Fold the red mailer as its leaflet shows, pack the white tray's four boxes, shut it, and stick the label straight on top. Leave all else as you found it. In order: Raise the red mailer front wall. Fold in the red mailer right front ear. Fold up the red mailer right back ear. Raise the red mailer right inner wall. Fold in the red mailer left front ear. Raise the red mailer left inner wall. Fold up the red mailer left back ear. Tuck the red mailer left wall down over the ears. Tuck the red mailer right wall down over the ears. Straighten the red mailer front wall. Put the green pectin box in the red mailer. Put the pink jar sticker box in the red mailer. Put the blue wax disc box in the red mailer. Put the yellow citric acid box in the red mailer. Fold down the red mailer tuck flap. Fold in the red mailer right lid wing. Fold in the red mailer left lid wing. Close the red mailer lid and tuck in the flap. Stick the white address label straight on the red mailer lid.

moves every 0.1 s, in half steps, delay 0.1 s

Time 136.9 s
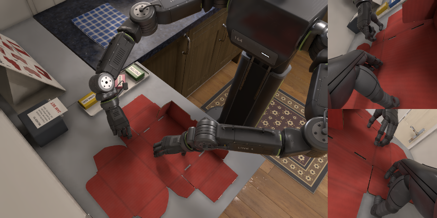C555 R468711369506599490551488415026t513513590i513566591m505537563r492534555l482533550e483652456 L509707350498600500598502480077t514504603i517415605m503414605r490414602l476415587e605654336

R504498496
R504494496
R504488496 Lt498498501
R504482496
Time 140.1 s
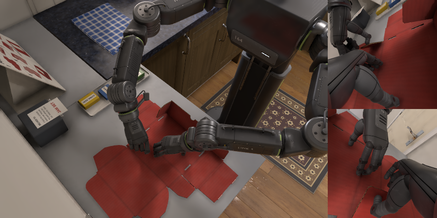C555 R484700352504600492546491411025t513513590i513565591m505537563r492534555l482533550e486644445 L509707350498600500598502480077t514504604i517415605m503414605r490414602l476415587e605654336

R463488537498492498500
R476496524
hold
Lt498499500
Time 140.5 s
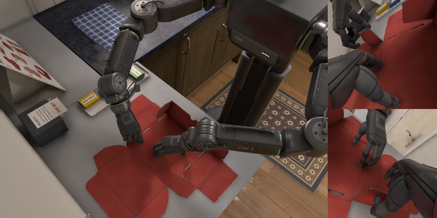C555 R478698358505599490549489414025t513513590i513565591m505537563r492534555l482533550e484645450 L509707350498600500598502480077t514504604i517415605m503414605r490414602l476415587e605654336

R500500500
hold
R502500504
R510498514
R519494532502498500500
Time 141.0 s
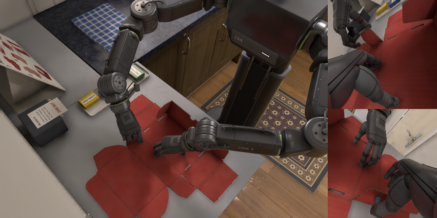C555 R479698358505599491549489414025t513513591i513565591m505537563r492534555l482533550e483644451 L509707350498600500598502480077t514504604i517415605m503414605r490414602l476415587e605654336

R523492564502492500500e475482562
R516496594502486500500
R494510616500482500500
R470522623500480498500
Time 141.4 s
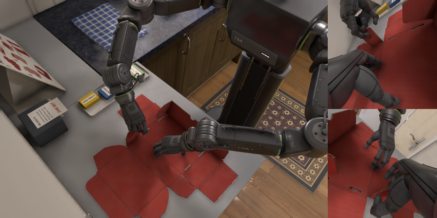C555 R482698372505600491554490417025t513513591i513565591m505537563r492534555l482533550e479642464 L509707350498600500598502480077t514504604i517415605m503414605r490414602l476415587e605654336

R451532625498480496500e488520590 Lt497499500
R446536621498480496500
R452538607498480496500
R462540587500484498500
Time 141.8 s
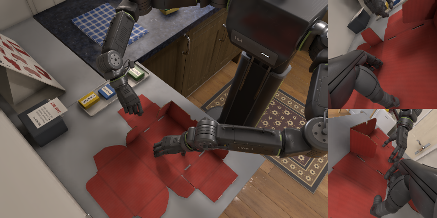C555 R474703392507599490563488424025t513513591i513565591m505537563r492534555l482533550e478646480 L509707350498600500598502480077t513504604i517415605m503414605r490414602l476415587e605654336

R477546556
R487548526
R496536506
R502520498
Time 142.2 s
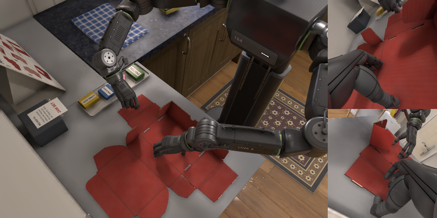C555 R471710399508599491566488426025t513513591i513565591m505537563r492534555l482533550e478649483 L509707350498600500598502480077t513504604i517415605m503414605r490414602l476415587e605654336

R506506494
R510502492
R510502490
R508502490
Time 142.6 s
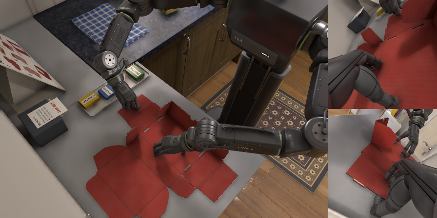C555 R472711398508599491566488426025t513513590i513565591m505537563r492534555l482533550e478649482 L509707350498600500598502480077t513504604i517415605m503414605r490414602l476415587e605654336

R506502492
R504500494 Lm502500501
R504496496
R502492496
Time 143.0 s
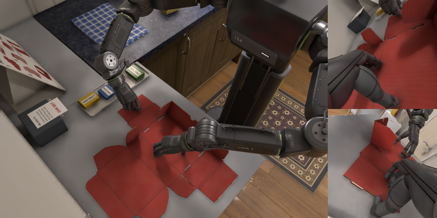C555 R472711398508599491566488426026t513512591i513565591m505537563r492534555l482533550e478649482 L509707350498600500598502480077t513504604i517415605m503415605r490414602l476415587e605654336

R502486496
R504482496
R504482496
R506482494
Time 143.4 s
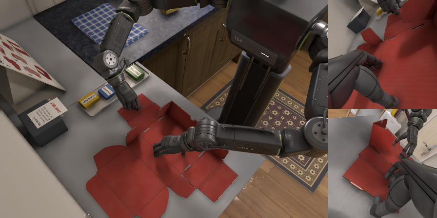C555 R472709397508599491566488426026t513512591i513565591m505537563r492534555l482533550e478649482 L509707350498600500598502480077t513504604i517415605m503415605r490414602l476415587e605654336

R506484494t500502499
R506484492e498488496
R508486492
R508486490
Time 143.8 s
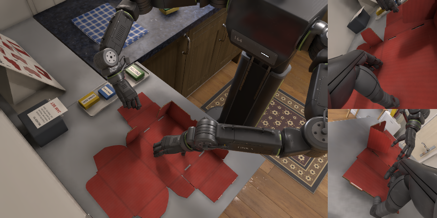C555 R473706397508599491566488426027t514511591i513565591m505537563r492534555l482533550e478647482 L509707350498600500598502480077t513505604i517415605m503415605r490414602l476415587e605654336

R510486490t499503498
R510486488t499504498 Lt498498500
R512488488t500504498 Lm503499502
R512488488
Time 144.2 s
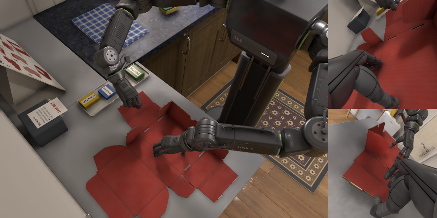C555 R473704396508599491566488426027t513511591i513565591m505537563r492534555l482533550e478646482 L509707350498600500598502480077t513505604i517415605m503415605r490414602l476415587e605654336

R512488486t501504498
R514490486t501505498
R512494488500498498500 Lm503498501
hold
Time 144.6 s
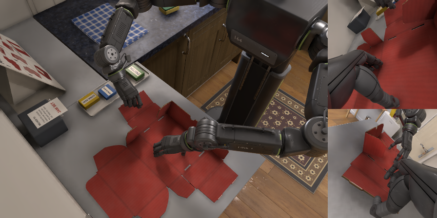C555 R474701395507599491566488426026t514512590i513565591m505537563r492534555l482533550e478645482 L509707350498600500598502480077t513505603i517415605m503415605r490414602l476415587e606654336

Rt501505498
hold
hold
hold
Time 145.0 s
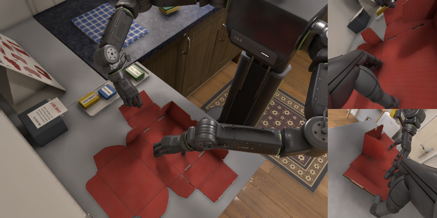C555 R474701395508599491567488426025t514513590i513565591m505537563r492534555l482533550e478645482 L509707350498600500598502480077t513505603i517415605m503415605r490414602l476415587e606654336

R510504492
R514496488500500500500
R518488484502500502500t499500500i500498500 Lm504498501
R524482478500500500500t499499501i501492501
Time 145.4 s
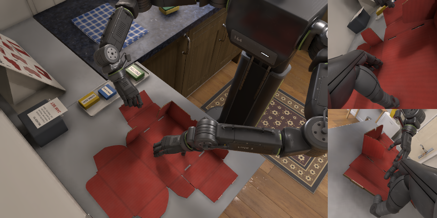C555 R475700395507599491567489426025t514513590i513565591m505537563r492534555l482533550e478644481 L509707350498600500598502480077t513505603i517415605m503415605r490414602l476415587e606654336

R527484475t499498501i501488501 Lm504497501
R529496473i501488500
R529514473502498500500t499503500i500500499
R520520482t500511498i500498497m500500498r500500499l500500499 Lm503498502
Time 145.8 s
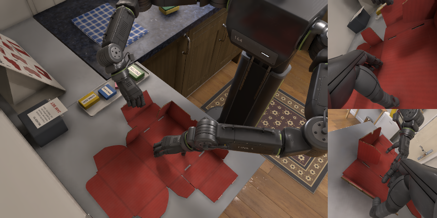C555 R479697391507599491567489426023t513509591i515554592m505537563r492534555l482533550e477643480 L509707350498600500598502480077t513504604i517415605m503414605r490414602l476415587e605654336

R512522494504498502500m500500497r500500498l500500498
R504522498t501509499i501496499r500500497
R500518500t502506501i501496499m500500497l501500498 Lt500499500
R498516500500500498500t502504502i501495499m500500497r500500498l501500498 Lm503500501
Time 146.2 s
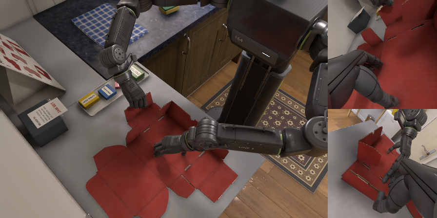C555 R480697391505600493567492426009t512522586i515551590m505537559r492534552l482533548e477643479 L509707350498600500598502480077t513503604i517415605m504413606r490414602l476415587e605654336

R500514500t502504503i501495499r500500498
Rt502504503i500494499m500500497r499500498l500500498
Rt502504504i501494499 Lt499499501
Rt502504503i501494498r500501498l500501499 Lm502500501
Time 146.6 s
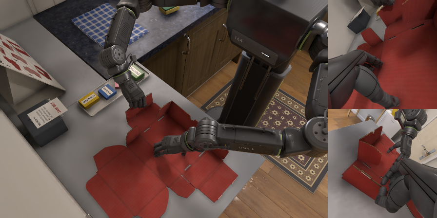C555 R479698391505600493567491426000t513530584i516545588m505537556r492533550l482533546e477643479 L509707350498600500598502480077t513504603i517415605m504413605r490414602l476415587e605654336

Rt502503503i501494498m500501499l500501499
Rt502504502i501493497m500501498l500501499 Lt499499500m501500501
Ri501492497r500501499l500501499
Rt502504502i501491496l500501499
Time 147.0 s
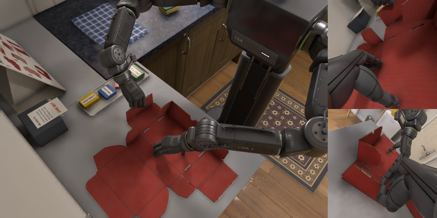C555 R479698391506600493567491426000t514533584i517544590m505538554r492535549l482534544e477643479 L509707350498600500598502480077t513504604i517415605m504414605r490414602l476415587e605654336

Rt502505502r499501499l500501499
Rt502505501i501491495r499501499 Lm501501501
hold
hold
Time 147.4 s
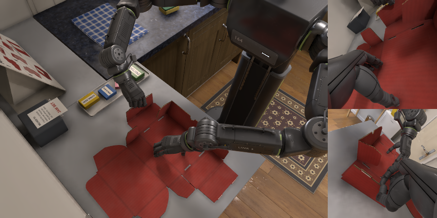C555 R480697391506600493567491426000t513534585i516544590m505538553r491536548l482535543e477643479 L509707350498600500598502480077t513503604i517415605m504414605r490414602l476415587e605654336

Lm501501501
R500506500t502503502i501493496e500494500
R500496500t501494505i499504500m500500503r500499502l501499502
R500484498t500485506i497517501m500500506r500498505l501497504
R502474496t499481505i495522501m500499508r500499504l500499503 Lm501501501
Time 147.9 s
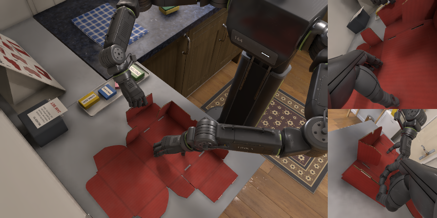C555 R479697391506600493567491426000t514532587i518545590m505537555r491535549l482534544e477642479 L509707350498600500598502479077t513504604i517415605m504414605r490414602l476415587e605654336

R492484506t500483503m500499506l500499502 Lt500499500
R472508523r500500502l500500501
R461536535t500497500i499502500l500500501
R465552531r500500502l500500501
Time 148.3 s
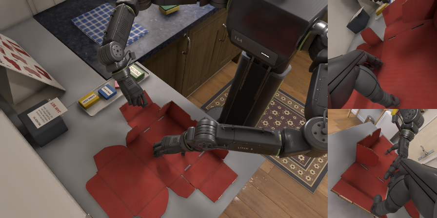C555 R477695393506600493567491426026t514513591i514565592m505536562r491534553l482533547e477642481 L509707350499600500598501479077t513504604i517415605m504414605r490414602l476415587e605654336

R484552516r500500502l500500501 Lm500502502
R500542498l500500501
R514522484t501506500i501494500l501500502e500504484
R527498475t501511500i501489500r500500501e498490480
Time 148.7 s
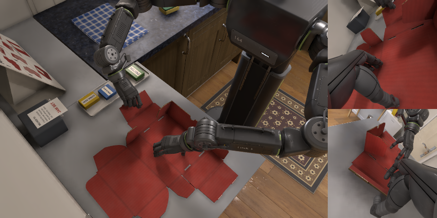C555 R474703396506600493567491426025t513513591i513565592m505536562r491534555l482533549e478646481 L509707350498600500598502479077t513504604i517415605m503414605r490414602l476415587e605654336

R531480469t501511500i501488500e498484480
R535474469498500498500t500506500i501490500
R527478475t499496499i500500499r500500499
R514486490500500500500t499499498i500499497m500500498r500500498l500500498
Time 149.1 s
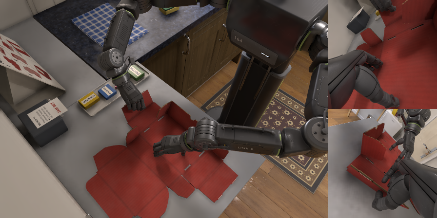C555 R479701391506600493567490426009t514523591i515552592m505536562r491534556l482533550e478644478 L509707350498600500598502479077t513504604i517415605m503414605r490414602l476415587e605654336

R502492502t500505497i501496496m500500497r500500497
R496494508i501494496l501500498
Rt502509497i502491497m500500497r500500498l501500498
Rt502510497i501492499m500500497r500500498
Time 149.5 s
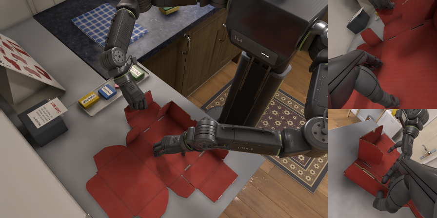C555 R480699391506600493567491426006t513524589i516548587m505536559r491534553l483533548e477643479 L509707350498600500598502479077t513504604i517415605m503414605r490414602l476415587e605654336

Rt502510497i501494500r500500498l500500498 Lt501499500
Rt502511497i500495500m500500497r500500498l500500498
Rt502509497i500498501r500500498
Rt502510496i500498500m500500498r500500498l500500498 Lm500501502
